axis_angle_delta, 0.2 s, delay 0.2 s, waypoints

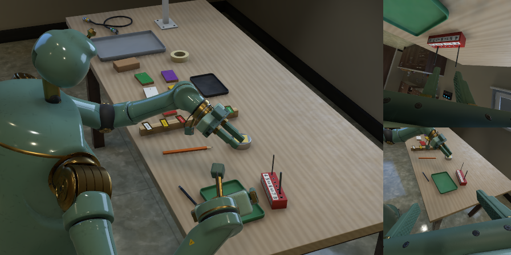R 394 -393 279, 53 69 -50, 85 -39 35, 110. L 663 -28 141, 46 -73 -51, 85 53 0, 28. Camera -163 -1235 1107, 41 74 -53, 88 -48 1

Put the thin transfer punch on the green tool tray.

right position: 0.0 0.0 0.0; rotation: 0.69 -0.60 0.41 0.1
left position: 4.9 -4.0 -3.8; rotation: 0.12 0.19 0.97 9.4
